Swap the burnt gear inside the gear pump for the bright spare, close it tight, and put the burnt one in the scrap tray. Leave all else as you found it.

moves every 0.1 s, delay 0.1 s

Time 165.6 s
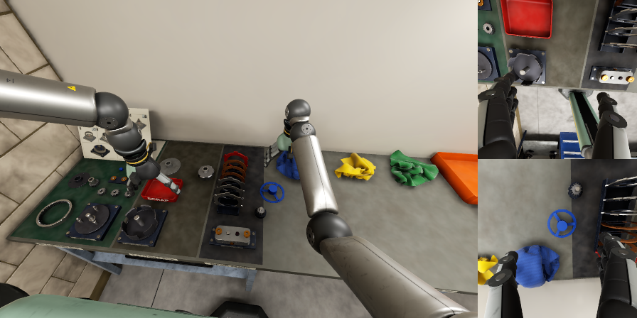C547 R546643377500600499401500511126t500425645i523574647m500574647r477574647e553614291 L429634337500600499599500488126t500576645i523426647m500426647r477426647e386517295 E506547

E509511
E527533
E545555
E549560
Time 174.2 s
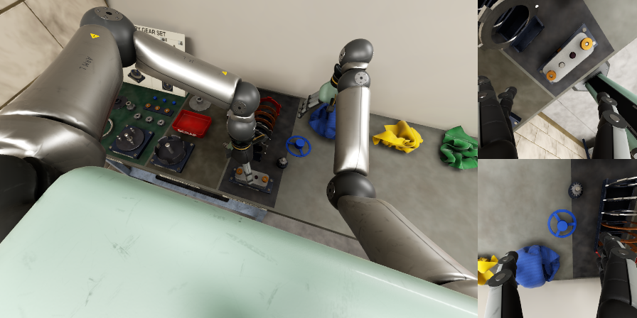C562 R576638366500600499405500532126t500425645i523574647m500574647r477574647e565609282 L500658325500600500541500409126t500576645i523398630m500426647r477398630e437555342 E519562

R496498500501496496500
R495498501501495494500
R493498502502493492500
R489498502503491490500
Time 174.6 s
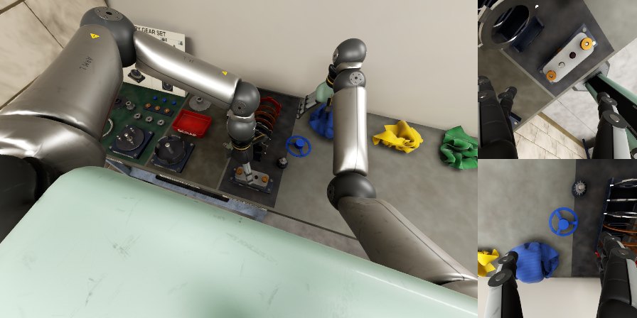C562 R574638367507600501404506526126t500425645i523574647m500574647r477574647e565609281 L500658325500600500541500409126t500576645i523398630m500426647r477398630e437555342 E519562

R486498502503489488500
R483499503503487487500
R481499504504485486500
R479498506506484485500
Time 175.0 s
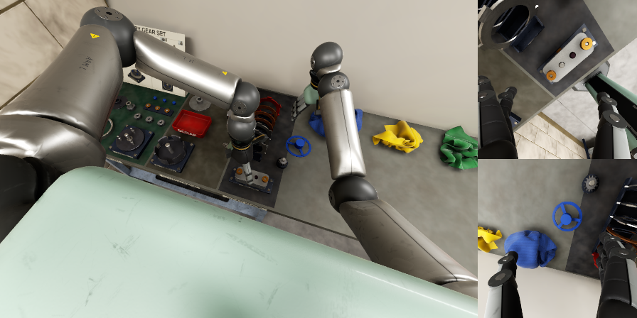C562 R567638370527596510404526507126t500425645i523574647m500574647r477574647e567611280 L500658325500600500541500409126t500576645i523398630m500426647r477398630e437555342 E519562

R479494510509483484500
R478487518515481483500 L500500499
R478477526521479485500
R477467532526476487500
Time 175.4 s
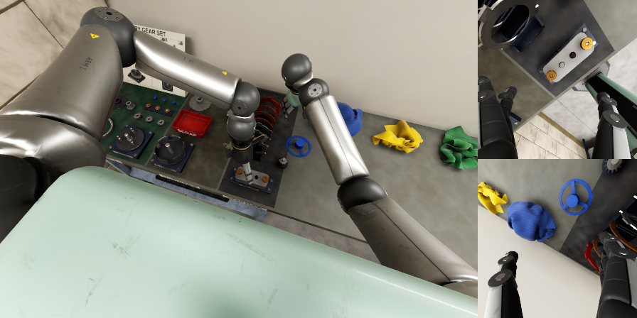C562 R559634377542584534412547491126t500425645i523574647m500574647r477574647e572610279 L500659325500600500541500409126t500576645i523398630m500426647r477398630e437555342 E519562

R475462532527475492500e537476508
R473462526525472496500e542468508
R472469514518471499500e544465506
R472482500511470500500e543463502
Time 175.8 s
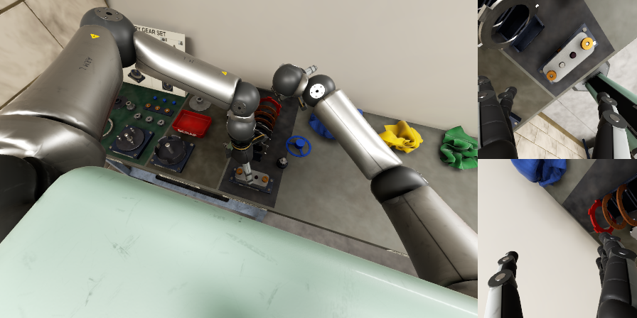C562 R545617390525558578426563477126t500425645i523574647m500574647r477574647e592597282 L500659325500600500541500409126t500576645i523398630m500426647r477398630e437556342 E519562

R475498485503471500500e540462499
R481514471495471499500e540459496
R491529457487473497500e535459494
R503541445480477495500e530461493
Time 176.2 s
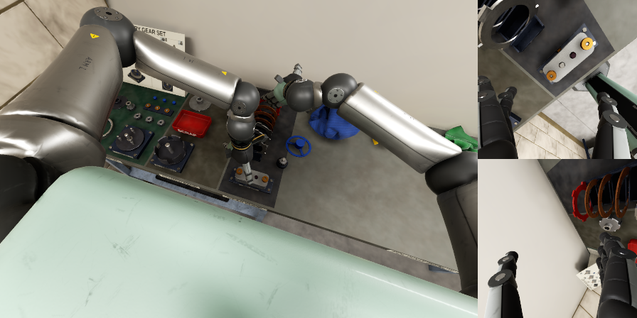C562 R537624379493562578444562446126t500425645i523574647m500574647r477574647e609580281 L500659325500600500541500409126t500576645i523398630m500426647r477398630e437556342 E519562

R516546436476481493500e526462492
R528546430474485492500e523465490
R537542427473489491500e521468489
R541534428473493492500e517472489
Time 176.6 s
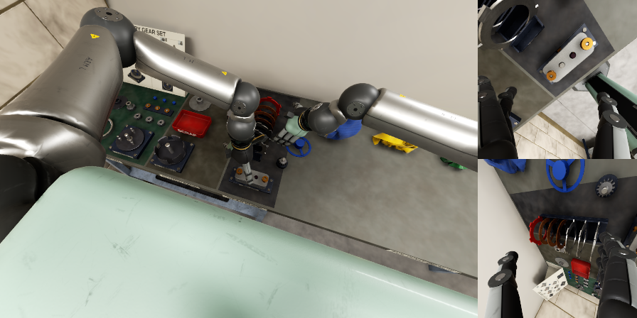C562 R547644349487587548466541416126t500425645i523574647m500574647r477574647e619565276 L500659325500600500541500409126t500576645i523398630m500426647r477398630e437556342 E519562

R542526431474497493500e514477489
R540518437477499493500e512478490
R536512443480500494500e509482491
R531507451482502495500e507484493
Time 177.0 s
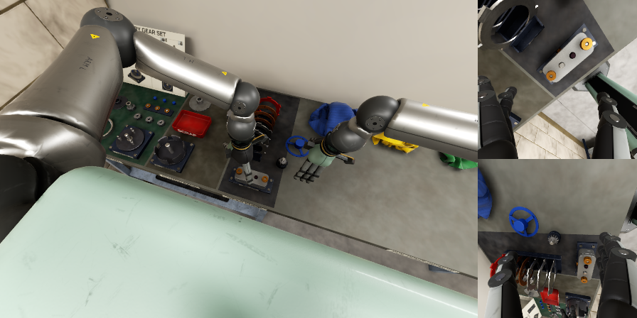C562 R565654321495599516471514405126t500425645i523574647m500574647r477574647e625556270 L500659325500600500541500409126t500576645i523398630m500426647r477398630e437556343 E519562

R523503461486502496500e504490495
R516500473490501497500e502492498
R509500484494501498500
R503499493
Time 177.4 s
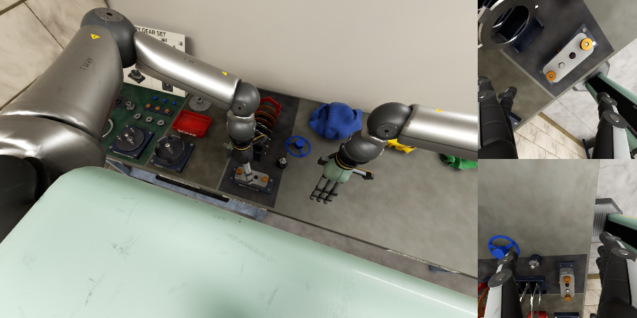C562 R573655308499600501469501405126t500425645i523574647m500574647r477574647e627552268 L500658325500600500541500409126t500576645i523398630m500426647r477398630e437555343 E519562

hold
R499499499
hold
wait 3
R498498499
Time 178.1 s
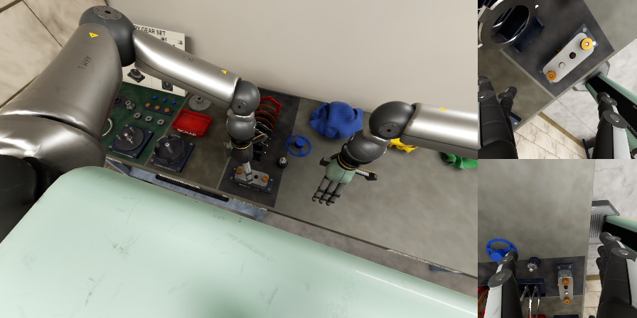C562 R574654307500600500468500405126t500425645i523574647m500574647r477574647e627552268 L500658325500600500541500409126t500576645i523398630m500426647r477398630e437555343 E519562

hold
hold
hold
R500506499t500502500i500497500m500497500r500497500 L499506499t500497500i500499499m500503500r500499499
R500515499t500506500i500494500m500494500r500494500 L499513499501499500500t500494500m500506500
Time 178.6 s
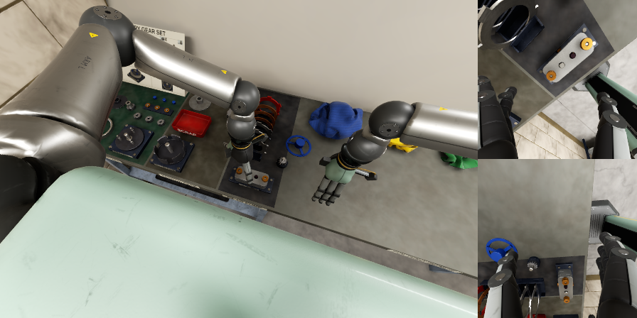C562 R573654307500600500469500405126t500425645i523574647m500574647r477574647e627552268 L500658325500600500541500409126t500576645i523398630m500426647r477398630e437555343 E519562

R500527499t500509500i500491500m500491500r500491500 L499515499501498499500t500491500m500509500
R500536499t500511500i500490500m500490500r500490500 L499514500500497499500t500490500m500510500
R499540499t500510500i500490500m500490500r500490500 L499509500t500490500m500511500
R499539499t500508500i500490500m500490500r500490500 Lt500492500m500511500
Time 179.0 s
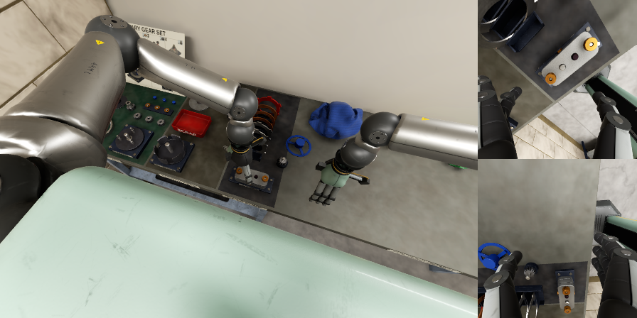C562 R573665307500600500469500405113t500433645i523564647m500564647r477564647e626558269 L500664325500600500543500410114t500567645i523399631m500436647r477399631e437559342 E519562

R500529499t500506500i500489500m500489500r500489500 Lt500493500m500511500
R500520498t500506500i500489500m500489500r500489500e493509505 Lt500494500m500511500
R500509499t500506499i500489499m500489499r500489499e495503504 Lt500494499m500511500
R499502499500500500500t500507499i500496500m500496500r500496500 Lt500493499m500511500
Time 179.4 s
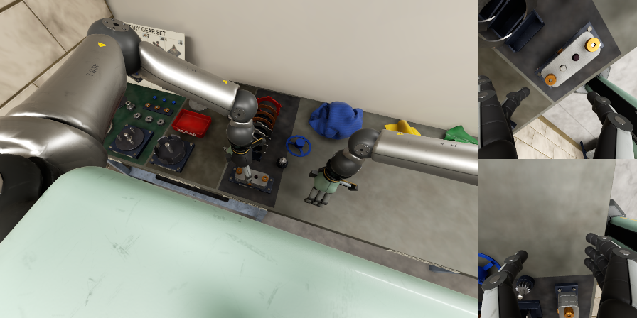C562 R573680307500600500469500405089t500443646i523550647m500550647r477550647e623567271 L500665325500600500544500410089t500557646i523399631m500450647r477399631e437560342 E519562

Rt500508499i500496500m500496500r500496500 Lt500492499m500511500
Rt500509499i500497500m500497500r500497500 L499499499t500492500m500512500
Rt500501500 Lt500491500m500512500
Rt500512500i500491499m500491499r500491499 Lt500491500m500512500
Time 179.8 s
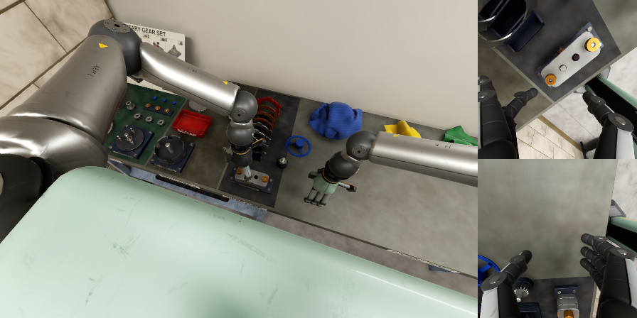C562 R573680307500600500469500405076t500451645i523544647m500544647r477544647e623567271 L500665325500600500544500410068t500549645i523399631m500464647r477399631e437560342 E519562

R500499499t500501500i500499500m500499500r500499500 L499499499t500491500m500505500
Rt500504500 Lt500491500m500505500
Lt500490500
Lt500489500
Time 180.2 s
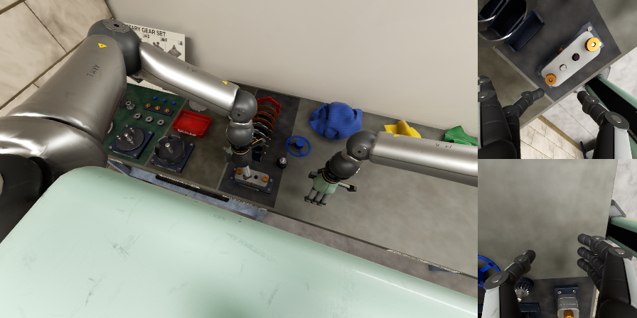C562 R573680307500600500469500405069t500454645i523541646m500541646r477541646e623567271 L500665325500600500544500410052t500541645i523399631m500471647r477399631e437560342 E519562

Lt500499500m500503500
Lt500492498i500500499m500514496r500500499
Lt500498500i500498498m500500499r500498498
L499500500500502500500t500495500m500499500
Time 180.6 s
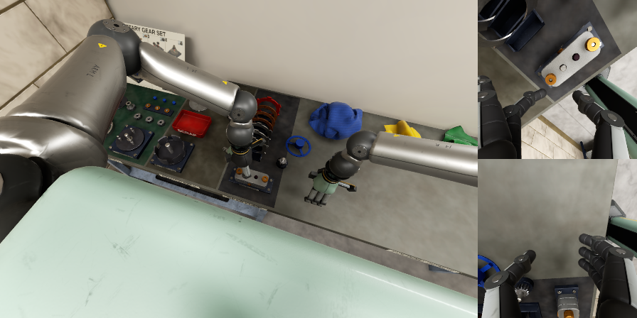C562 R573680307500600500469500405070t500455645i523543647m500543647r477543647e623567271 L500665325500600500544500410039t500534645i523400631m500477646r477400631e437560342 E519562

L498500502500506500500t500496501
L497500503500509500500t500495500m500498501
L497501504500513500500t500495499i500498499m500507499r500498499
L497503505501514500500t500492497i500502502m500513496r500502502
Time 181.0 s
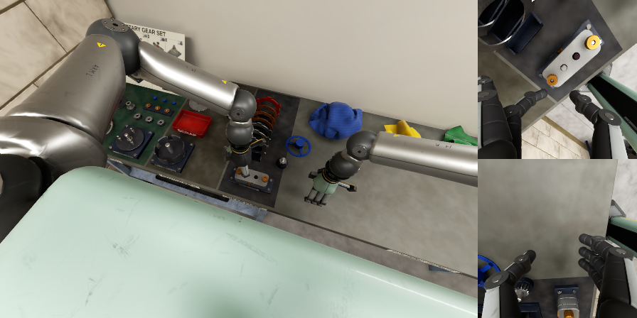C562 R573680307500600500469500405070t500455645i523543647m500543647r477543647e623567271 L499666326500600500534500406034t500528645i523400631m500476646r477400631e436560342 E519562

L498506505501512500500t500499500i500498498m500498500r500498498
L498513504500508500500
L499523502
L499526500i500497497m500496501r500497497
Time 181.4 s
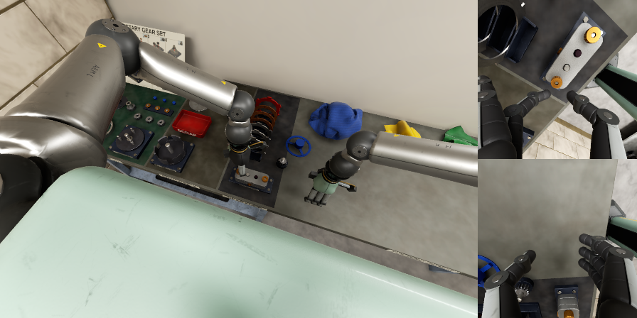C562 R573680307500600500469500405070t500455645i523543647m500543647r477543647e623567271 L499669329500600500520500402028t500525644i523399631m500479645r477399631e436561342 E519562

L499521499
L499515499
L499509499
L500505499
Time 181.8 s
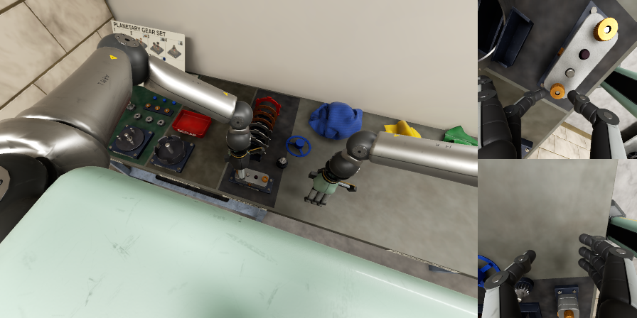C562 R573680307500600500469500405070t500455645i523543647m500543647r477543647e623567271 L498679329500600500520500402033t500526645i523400631m500476646r477400631e438567341 E519562

hold
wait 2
L499499499t500497500i500498498m500503500r500498498
Lt500495500m500504500
Lm500505500
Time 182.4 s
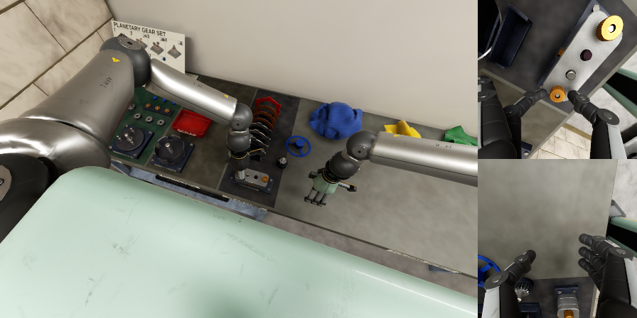C562 R573680307500600500469500405070t500455645i523543647m500543647r477543647e623567271 L498680329500600500520500402031t500525645i523400631m500477646r477400631e438567341 E519562

Lt500495500m500504500
Lt500495500m500504500
Lt500499500m500502500
Lt500496499i500499499m500507498r500499499
Lt500493498i500503502m500512496r500503502
L499499500500494500500t500493497i500506504m500511496r500506504
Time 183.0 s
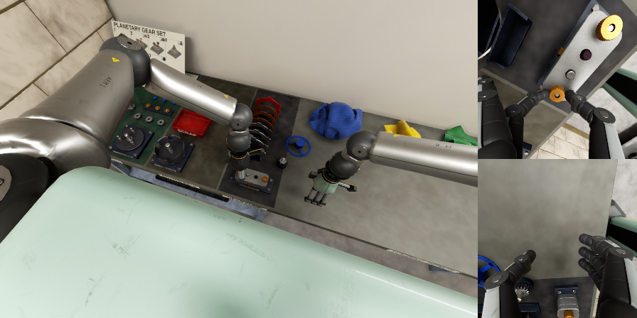C562 R573680307500600500469500405070t500455645i523543647m500543647r477543647e623567271 L498680329500600500520500402023t500521645i523401632m500481647r477401632e438567341 E519562

L500499499500483500500t500492497i500506505m500512496r500506505
L500499499500469500500i500504503r500504503e499505499
L500499499500457500500
L500499499500451500500i500502501r500502501
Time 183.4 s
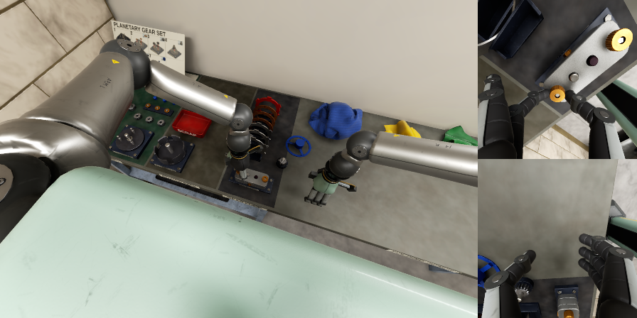C562 R573680307500600500469500405070t500455645i523543647m500543647r477543647e623567271 L499680329500600500544500410021t500520645i523409639m500482646r477409639e437569341 E519562

L500499499500449499500
L499499499500448499500
L499499500500448500500i500503502r500503502
L500499500499448500500i500504503r500504503
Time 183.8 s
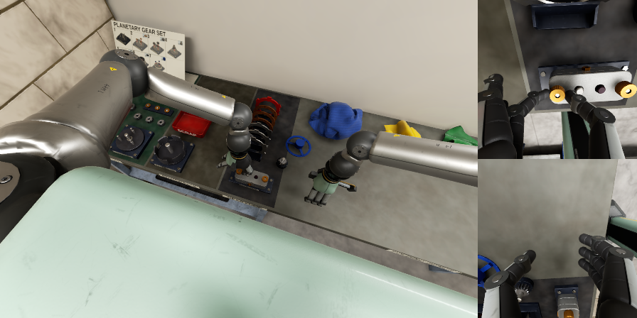C562 R573680307500600500469500405070t500455645i523543647m500543647r477543647e623567271 L499680328500600500593500464021t500520645i523411640m500482646r477411640e434574339 E519562

L500499499500447500500
L500499500500448500500i500501500r500501500e497508497
L500499499500449499500i500497498r500497498
L500499499500448499500
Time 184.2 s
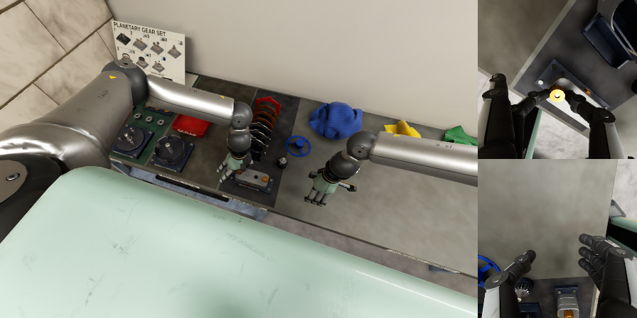C562 R573680307500600500469500405070t500455645i523543647m500543647r477543647e623567271 L498680329500600500592500539021t500520645i523415642m500482646r477415642e433578338 E519562

L500499499500448500500e500501500
L500499499500449500500e503497502
L500499500500448500500
L500499500500449499500e501498501
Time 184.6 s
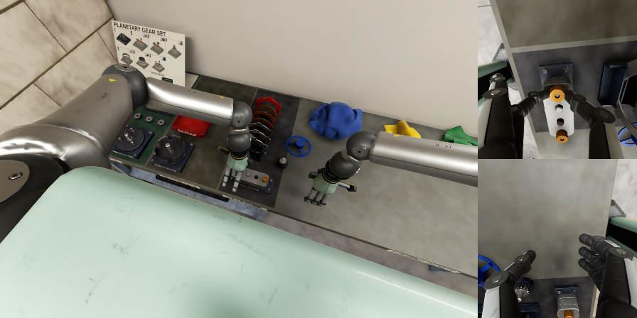C562 R573680307500600500469500405070t500455645i523543647m500543647r477543647e623567271 L498680329500600500529500596021t500520645i523413641m500481646r477413641e432580337 E519562

L499499500500449499500
L500499500500447499500e500502499
L500499500499448500500e502498501
L500499500499448500500
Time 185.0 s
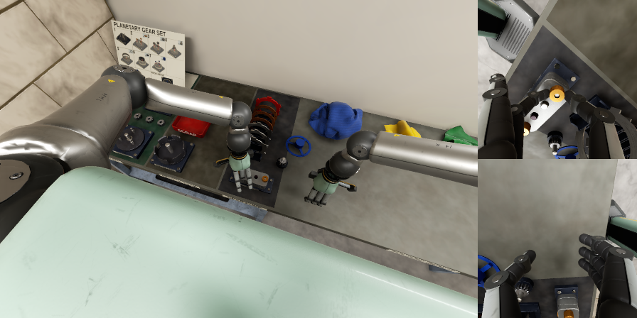C562 R573680307500600500469500405070t500455645i523543647m500543647r477543647e624567271 L499680329500600500454500589021t500520644i523413641m500481646r477413641e432580337 E519562

L500499500500449500500e500500500
L499499500500448500500e501495502
L499499499500447500500
L500499500500447500500e501499501
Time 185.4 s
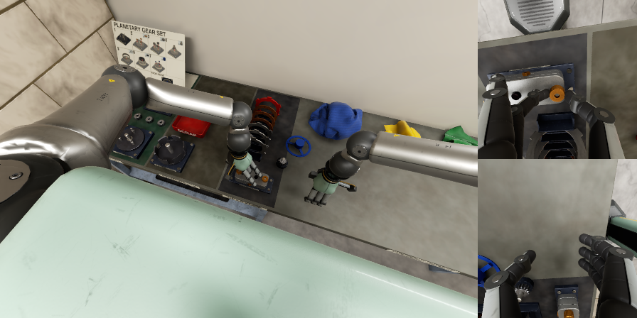C562 R573680307500600500469500405070t500455645i523543647m500543647r477543647e623567271 L498680329500600500409500542021t500520644i523413641m500481646r477413641e432580337 E519562

L499499500500448499500e501497501
L499499500500448499500
L499499500500448500500e501501500
L499499500500453500500e503498501
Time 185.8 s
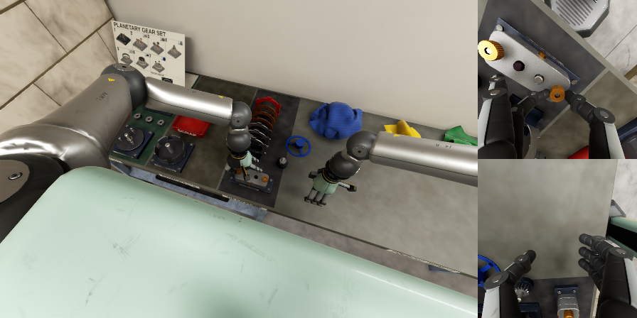C562 R573680307500600500469500405070t500455645i523543647m500543647r477543647e623567271 L498680329500600500406500467021t500520644i523413641m500482646r477413641e431580337 E519562

L500499500500462500500
L499499500500475500500
L499499499500489500500
hold
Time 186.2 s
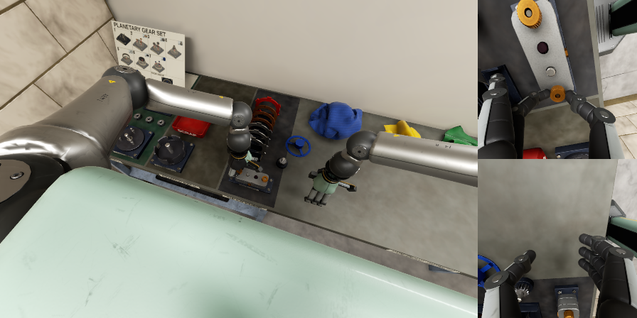C562 R573680307500600500469500405070t500455645i523543647m500543647r477543647e623567271 L499680329500600500439500420021t500520645i523413641m500482646r477413641e432581337 E519562

hold
L499499499500501500500t500494498i500499499m500508497r500499499
L499499499500503500500t500498499i500499500m500503499r500499500
L499498500500508500500t500501500m500499500
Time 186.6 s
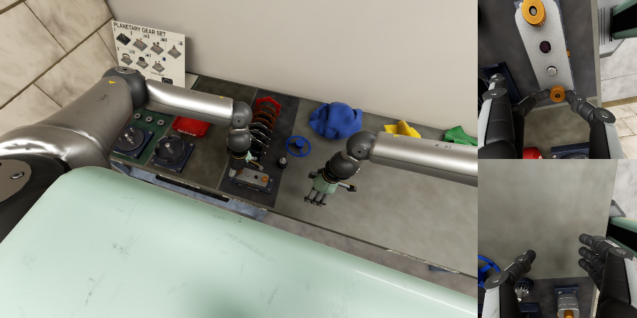C562 R573680307500600500469500405070t500455645i523543647m500543647r477543647e623567271 L499680329500600500440500420021t500520645i523413642m500482646r477413642e432581337 E519562

L499497500500516500500i500499499r500499499
L499496499500529500500t500501500e503491504
L499496499501541500500t500501500m500499500r500501501e504488505
L500496499501550500500t500503500m500497500r500502502e505487505
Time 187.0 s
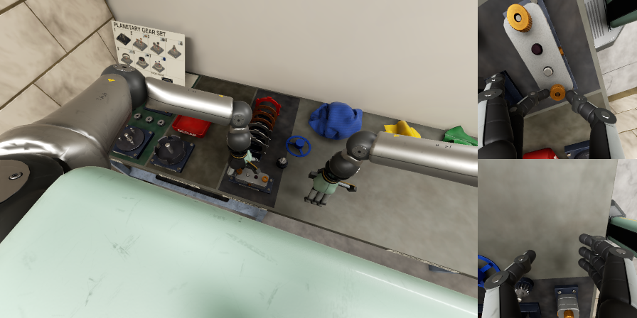C562 R573680307500600500469500405070t500455645i523543647m500543647r477543647e624567271 L498679329500600500417500444025t500522645i523414641m500480647r477414641e432577338 E519562

L500497498500554500500r500501501
L500498498500557500500i500497498m500497500r500496498
L499499499501557501500i500491494r500491494
L499499499501557501500i500488491r500490493e508488504
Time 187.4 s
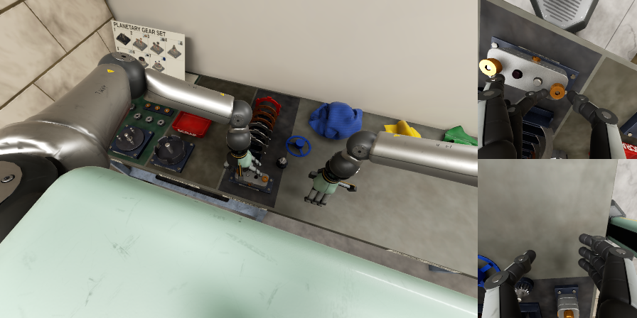C562 R573680307500600500469500405070t500455645i523543647m500543647r477543647e623567271 L498678329500600500401500512030t500525645i523413641m500477647r477413642e433574339 E519562

L500499499500558500500i500489492r500493495
L500500499500557500500i500492493r500491493e508486504
L499500499500558501500r500493494
L499499499501557501500i500497497r500496496
